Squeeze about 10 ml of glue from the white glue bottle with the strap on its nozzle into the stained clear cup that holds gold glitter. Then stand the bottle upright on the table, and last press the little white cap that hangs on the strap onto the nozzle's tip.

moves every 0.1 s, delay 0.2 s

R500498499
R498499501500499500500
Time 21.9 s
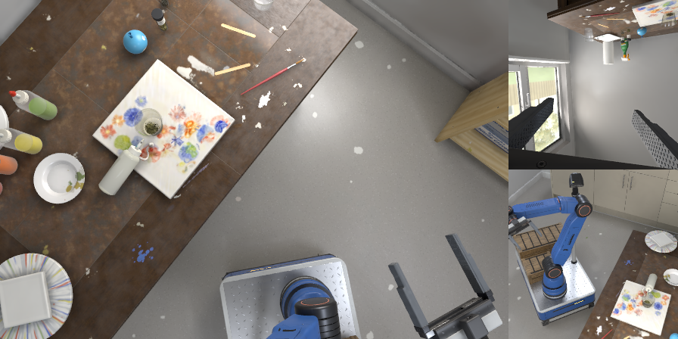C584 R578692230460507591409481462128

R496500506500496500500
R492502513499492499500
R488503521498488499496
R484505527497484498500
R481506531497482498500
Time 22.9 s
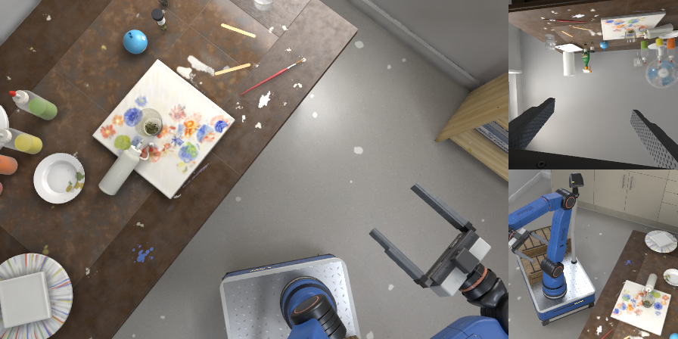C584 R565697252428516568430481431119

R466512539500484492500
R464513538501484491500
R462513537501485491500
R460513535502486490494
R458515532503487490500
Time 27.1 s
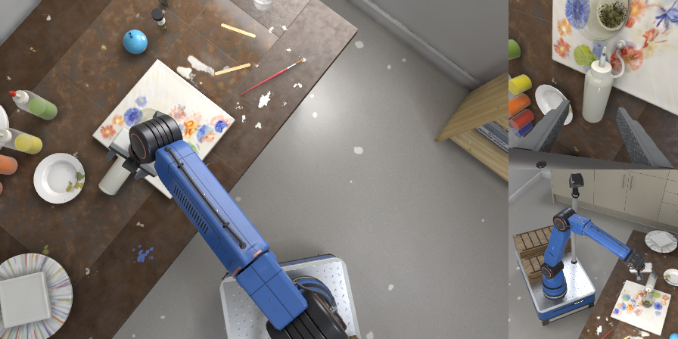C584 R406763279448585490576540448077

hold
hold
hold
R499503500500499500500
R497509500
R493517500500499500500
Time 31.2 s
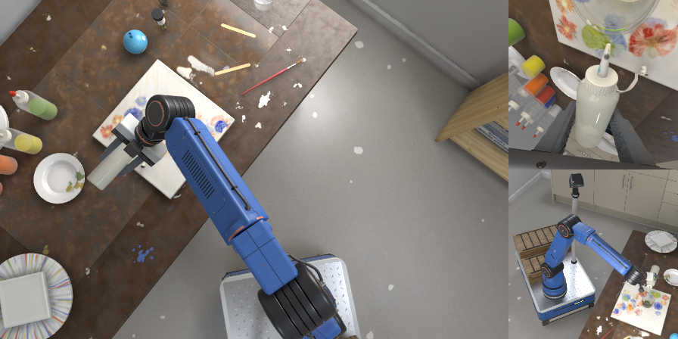C584 R398761280430561464567540437053

R508484510485500512500
R508482510485499512500
R508483510485499511500
R508484510486500511500
R507485508488500510500
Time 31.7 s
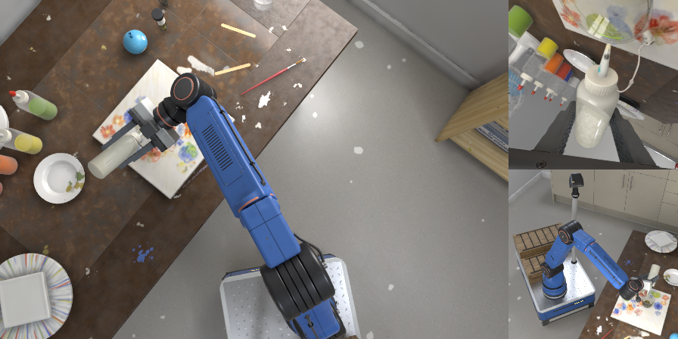C584 R402753285419534451559535427053

R505489506491500507500
R503492504494500504500
R501495501
hold
R500497499500500501500
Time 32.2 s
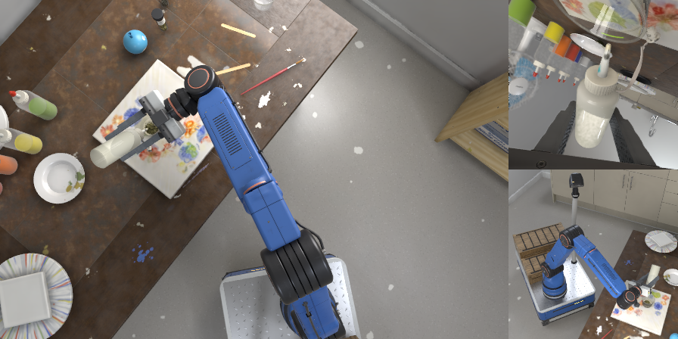C584 R405748289416514447554529421053

hold
hold
hold
hold
R500498498
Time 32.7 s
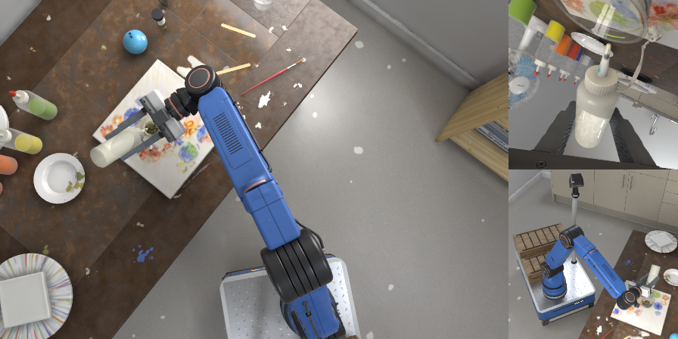C584 R405748289416514447554529421053

R499498498
hold
hold
hold
hold
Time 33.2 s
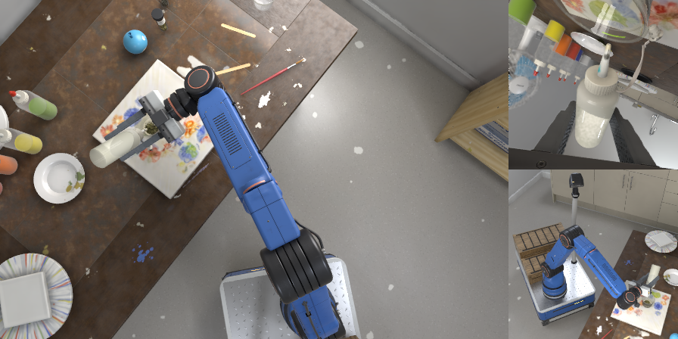C584 R405748289416514447554529421053

hold
R500498499501500500493
hold
R500498499500500500500
hold
hold
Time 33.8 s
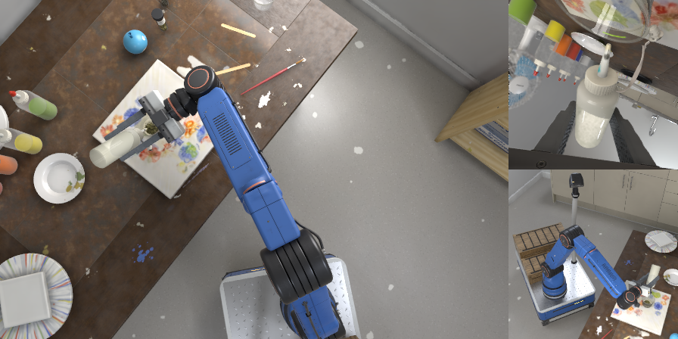C584 R405748289416514448554530421053

hold
R500498499500500500493
hold
hold
hold
